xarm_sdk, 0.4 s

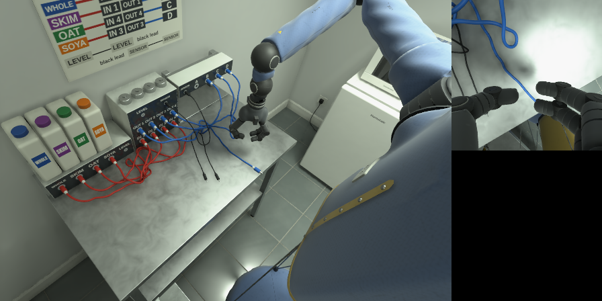R 533 -289 109, 1 3 -100, -74 -67 -2, 24, tips 0 -24 159, 15 23 160, -15 22 160. Base. Camera 244 391 898, 31 -55 -77, -80 -59 10
arm.set_servo_cartesian([533.4, -289.3, 108.8, -178.6, 1.0, -47.9])
arm.set_gripper_position(132)
arm.move_thumb(0.0, -23.6, 158.7)
arm.move_index(15.2, 22.5, 159.8)
arm.move_middle(-15.2, 22.4, 159.7)
base.move(0.0, 0.0, 0.0)

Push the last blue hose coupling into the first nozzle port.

arm.set_servo_cartesian([474.8, -262.2, 65.4, -179.3, 0.3, -14.2])
arm.set_gripper_position(131)
arm.move_thumb(0.0, -24.1, 158.5)
arm.move_index(15.2, 23.1, 160.2)
arm.move_middle(-15.2, 22.1, 159.6)
